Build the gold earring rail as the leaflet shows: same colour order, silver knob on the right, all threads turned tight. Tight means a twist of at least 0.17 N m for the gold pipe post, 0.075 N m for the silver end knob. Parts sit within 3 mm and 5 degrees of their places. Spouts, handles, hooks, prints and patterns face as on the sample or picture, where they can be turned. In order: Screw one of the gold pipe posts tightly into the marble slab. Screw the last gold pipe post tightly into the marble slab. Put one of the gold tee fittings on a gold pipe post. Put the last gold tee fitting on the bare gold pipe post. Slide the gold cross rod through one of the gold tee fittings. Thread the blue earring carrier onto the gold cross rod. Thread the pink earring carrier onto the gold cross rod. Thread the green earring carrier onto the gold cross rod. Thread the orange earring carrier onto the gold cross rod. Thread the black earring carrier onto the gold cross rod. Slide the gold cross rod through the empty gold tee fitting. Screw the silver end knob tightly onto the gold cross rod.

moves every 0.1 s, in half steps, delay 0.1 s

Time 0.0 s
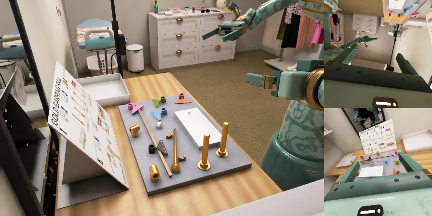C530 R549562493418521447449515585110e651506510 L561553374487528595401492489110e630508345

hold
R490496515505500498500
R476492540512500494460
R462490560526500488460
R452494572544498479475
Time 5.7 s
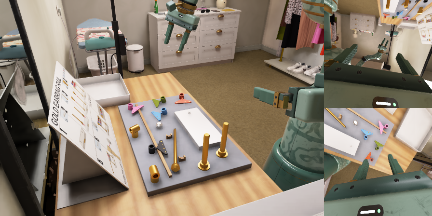C530 R509565477468595500418473551055e568481528 L560553358483528595401492485110e630508331

hold
hold
hold
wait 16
R500498500e498504504 L500498500e506510496
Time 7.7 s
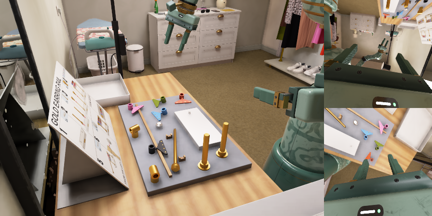C530 R509565477468595500419473551055e568481528 L560553358483528595401492485110e630508331

Re499506506 Le511516496
Re499508506 Le512520494
Re499508506 Le512518494
Re498508508 Le512520494
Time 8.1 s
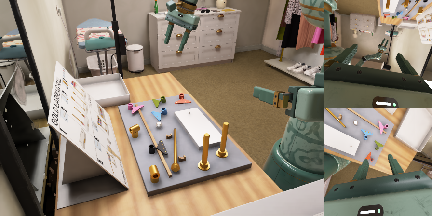C530 R509565477468595500418473551055e567482529 L559553358483528595401492485110e631510330

Re498510508 Le512524494
Re498512508 Le512526493
Re497512510 Le513528491
Re497514510 Le513528491
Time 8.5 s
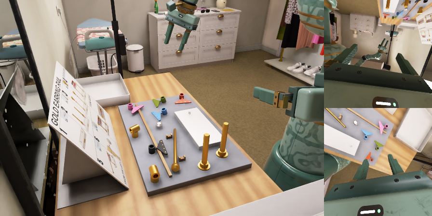C530 R509565477468595500419473551055e567485531 L559553358483528595401492485110e634515329

Re497516510 Le511530490
R500498500e497516510 L500498500e511532490
Re497518510 Le512534488
R500498500e497520510 Le511536487
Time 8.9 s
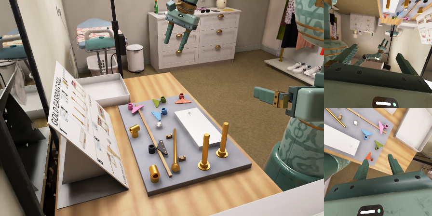C530 R510565477468595500419473551055e566488533 L560553358484528595401492485110e636522327

Re497520510 Le511536487
Re497520510 Le509536486
Re497520510 Le509536486
Re497522507 Le507536486
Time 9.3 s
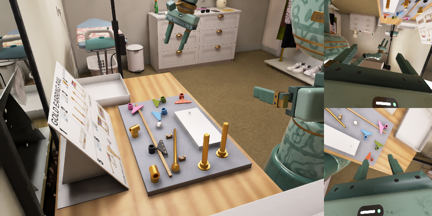C530 R510565477468595500418473551055e566492535 L560553358484528595401492485110e638529324

Re498522508 L500498500e505534485
Re497522507 Le505534485
Re497522507 Le503534484
Re497524507 Le502534486
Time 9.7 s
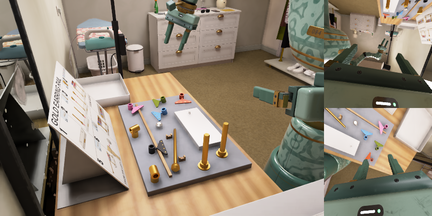C530 R510565477468595500418473551055e565497537 L560553358484528595401493485110e640537321

Re497524505 Le502534486
Re497524505 Le501534485
R498498499e497526505 Le499534484
Re497526505 Le499534484
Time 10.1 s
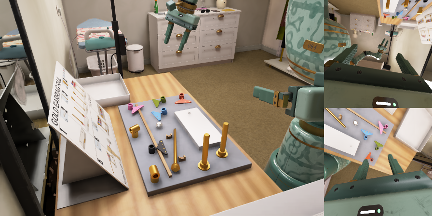C530 R510565477468595500418473551055e565501538 L560553358484528595401492485110e640544318

Re497526505 Le499534484
Re498526504 Le496532485
Re496526503 Le496530485
Re496526503 L500500500e496530485
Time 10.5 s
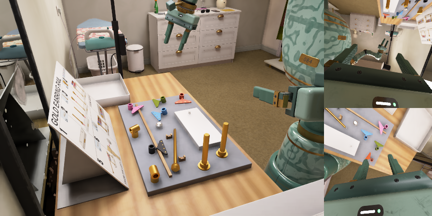C530 R509565477468595500418473551055e564507539 L560553357484528595401492485110e639551314

Re496526503 Le494532484
Re496528503 Le494532484
R500500500e496528503 Le492530485
Re495530502 Le492530485
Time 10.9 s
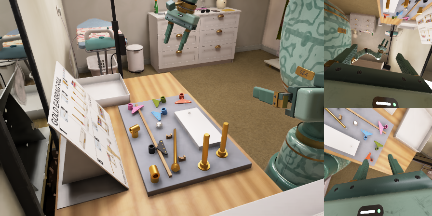C530 R509565477468595500418473551055e564512540 L560553358484528595401493485110e638557311

Re496530500 Le492530485
Re496530500 L500500500e492530485
Re496528500 Le489528486
Re496526500 Le491524487
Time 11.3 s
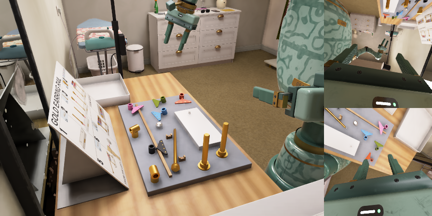C530 R510565477468595500418473551055e563519540 L560553358484528595401493485110e636563308

R500500500e496522500 Le492520489
Re496518500 L500500500e494518490
Re496518500 Le495516493
Re496516498 Le495514493
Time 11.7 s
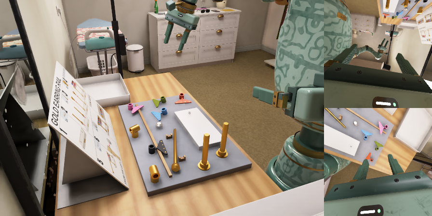C530 R509565477468595500418472551055e562523540 L560553358484528595401493485110e635568305

R500502500e496514498 Le496512494
Re496512498
L500502500
Re498506499 Le499508497
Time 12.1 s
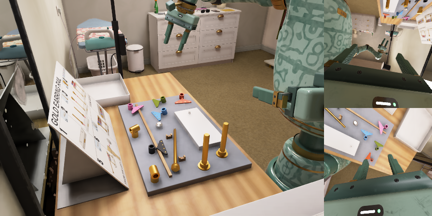C530 R509565477468595500418473551055e561526540 L560553358484528595401493485110e633570304

hold
hold
hold
hold
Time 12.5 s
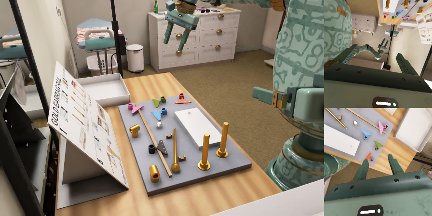C530 R509565477468595500418473551055e561527540 L559553357484528595401493485110e633571303

L484518519489502504500
L466538539475504510460
L452556553451512519460e426498520
L446568556428520525460e402484524
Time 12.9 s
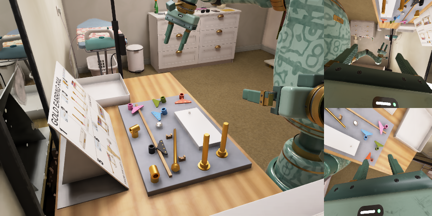C530 R510565477468595500418472551055e561527540 L555559363485539591402486489092e629571305

L442572556418528527462e388470530
L441572554414536525500e382460543
L443570550415540519500e378452554
L443568548415544515500e381448571
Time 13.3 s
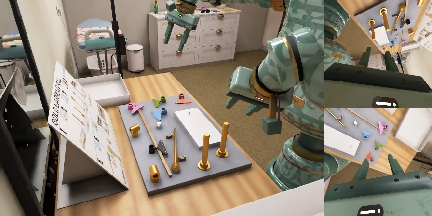C530 R509565477468595500418472551055e561527540 L543574375492581558407473525039e606566311

L447570545419546507500e390448585
L451568541426544502500e404442589
L464560529447532499500e438464572
L479548516471518499500
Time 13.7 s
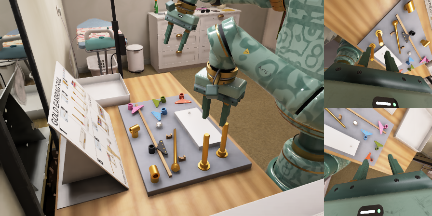C530 R509565478468595500418473551055e561527540 L532588384500600508422494563039e583555328

L492530507488506501500
L499512502
hold
hold
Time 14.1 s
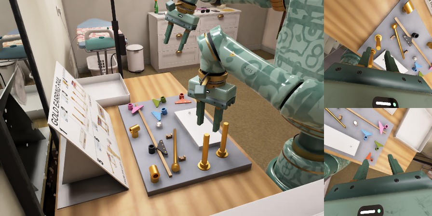C530 R509565477468595500418473551055e561527540 L530594385500600500425500566039e580555335

L499518502
L499538502501500498500
L501550503
L502552501
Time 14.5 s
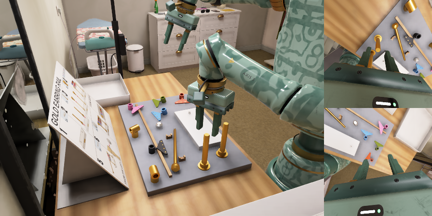C530 R509565477468595500418473551055e561527540 L530599386500600500425500566039e581557336

L502546501
L502534501e514526511
L500518500
L500506500
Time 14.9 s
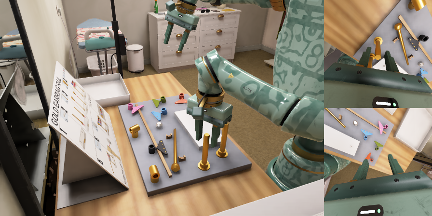C530 R509565477468595500418473551055e561527540 L530607386501600500425500566039e583563338

L500500500
hold
L502500501500502500471
hold
hold
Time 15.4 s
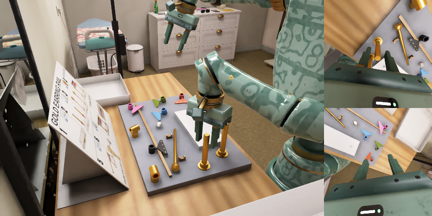C530 R509565477468595500418473551055e561527540 L530608386500600501425500567033e584564339

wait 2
L501498498500500500493
hold
L500498500
hold
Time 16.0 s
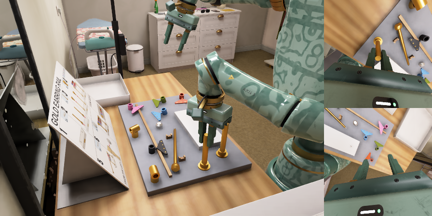C530 R509565477468595500418473551055e561527540 L530608386500600501426500567016e584564339

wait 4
L502498501
hold
hold
hold
L502472501
L504448511
L513440546
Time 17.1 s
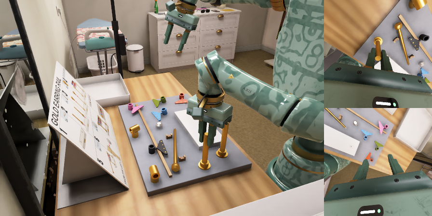C530 R509565477468595500418473551055e561527540 L530608386501600501426500567016e583563338

L523450586
L529464614e469478565
L531480619502500501500e477488575
L525502594e491502565
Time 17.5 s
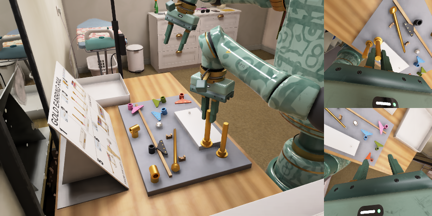C530 R509565477468595500418473551055e561527540 L534596402500600500426500567016e577556345

L516518559
L509518527
hold
L500500500
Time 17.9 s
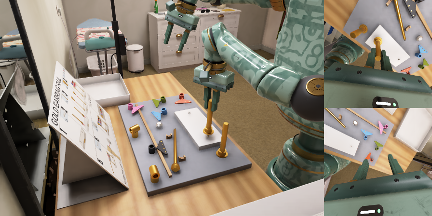C530 R509565477468595500418473551055e561527540 L537598416500600501426500567016e576557356

hold
hold
L503504499
L503510499501500498500
L500512500
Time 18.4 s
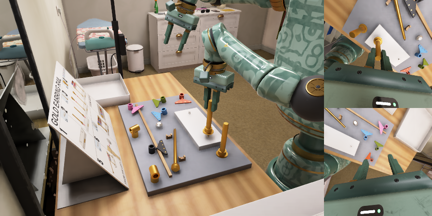C530 R509565477468595500418473551055e561527540 L537598416500600501426499567016e576557356

L500510500
L502508501
L502508501
L500510500
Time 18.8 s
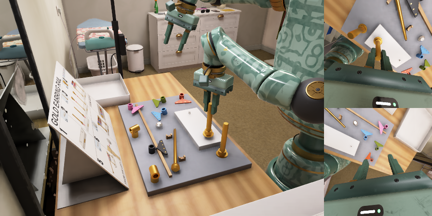C530 R509565477468595500418473551055e561527540 L537601416501600501426500567016e577559356

L500510500
hold
hold
hold
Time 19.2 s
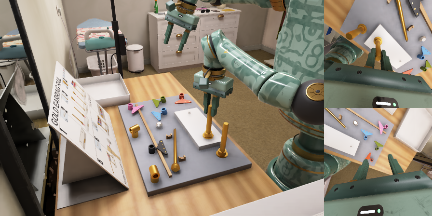C530 R510565477468595500418473551055e561527540 L538603416500600501426500567016e577560356

L500500500500548500500
L500500500500596500500e507514508
L500502500502618501500
L500502500502620501500
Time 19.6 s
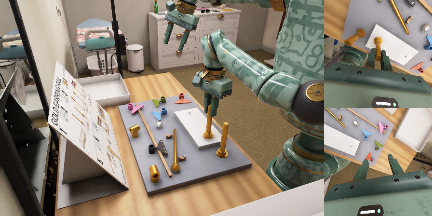C530 R510565477468595500418473551055e561527540 L538603416501600501452500587016e578561357

L500502500502620501500e511514510
L500502500502620501500
L500502500502620501500
L500502500502620501500e509516509
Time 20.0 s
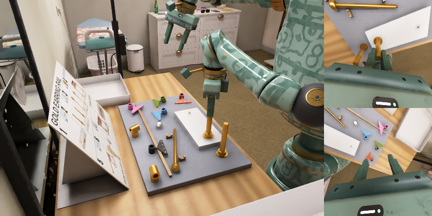C530 R510565477468595500418473551055e561527540 L538603416501600500535499594016e579563359

L499502502504620502500
L499502502504620502500e502502496
L499502502504622500500
L502502501503620499500
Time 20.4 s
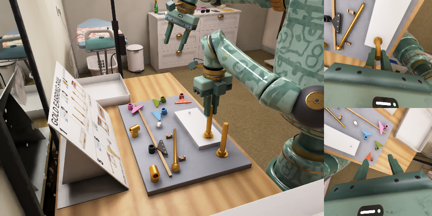C530 R510565477468595500418473551055e561527540 L537603416500600500590499543016e580564360

L502502501502620501500
L502502501503620499500e501502498
L502502501503620499500
L502502501502620501500
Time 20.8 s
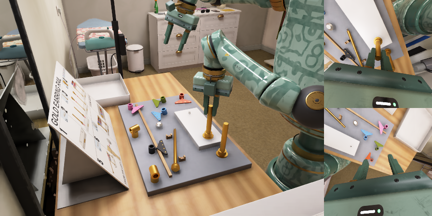C530 R509565477468595500418473551055e561527540 L537603416500600501586500449016e580564360

L502502501502620501500
L502502501503620499500e501500498
L502502501503620499500
L502502501502620501500
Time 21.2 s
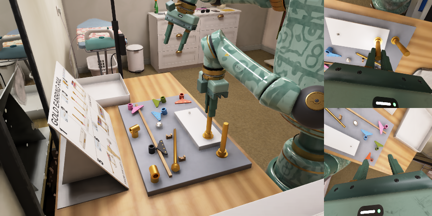C530 R509565477468595500418473551055e561527540 L537603416500600501516501401016e580565360

L502502501503620499500
L502502501503620499500
L502502501502620501500e497496492
L502502501503620499500
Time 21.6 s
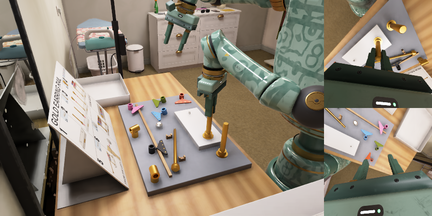C530 R509565477468595500418473551055e561527540 L537603416500600500444501417016e581565360

L501502498503620499500
L503502499503612499500
L501502498503572499500
hold
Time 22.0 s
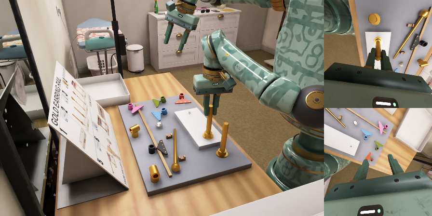C530 R510565478468595500418473551055e561527540 L537603416500600500400500499016e580565360

hold
hold
L500500500500500500500
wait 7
L500500500501452498510
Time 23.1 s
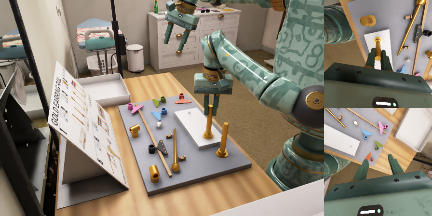C530 R509565477468595500418473551055e561527540 L537603416500600500401500511016e581565360

L500502500501406498500
L501502498501384498500
L501500498500384500500e495494491
L503498499500382500500
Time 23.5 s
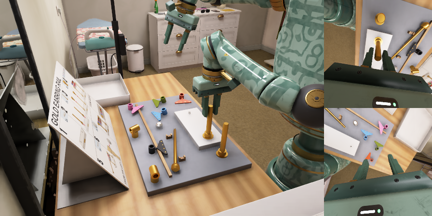C530 R509565477468595500418473551055e561527540 L537603416501600501409501459026e579563359

L502498501500384500500
L500498500498384499500
L500500500499384497500e495490497
L500500500501384498500
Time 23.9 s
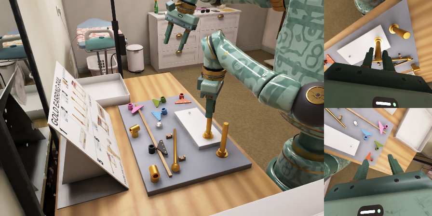C530 R509565477468595500418473551055e561527540 L537603416500600501461501408026e578561357

L502500501500382500500
L501498498498382499500
L501498498498384499500e494490495
L500498500500384500500
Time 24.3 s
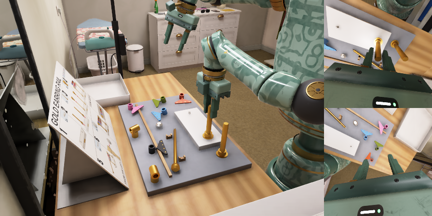C530 R509565477468595500418473551055e561527540 L538603416500600501544501410026e577558355

L502500501501384498500
L500500500499384497500
L500500500499384497500
L502498501500384500500e495488496
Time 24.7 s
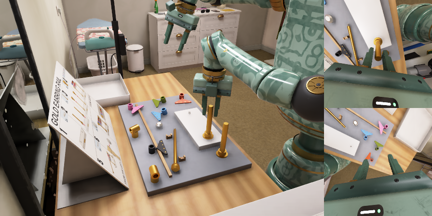C530 R509565477468595500418473551055e561527540 L537603416501600501599499483026e575556354

L502498501500382500500
L502498501498384499500
L501500498499384497500
L500500500501384498500e494488495
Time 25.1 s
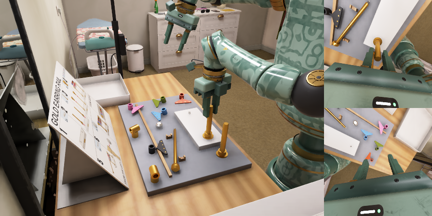C530 R510565477468595500418473551055e561527540 L538603416500600501578499563026e574552353

L500500500500384500500
L500498500500382500500
L501498498501382498500
L501498498501384498500e495486496
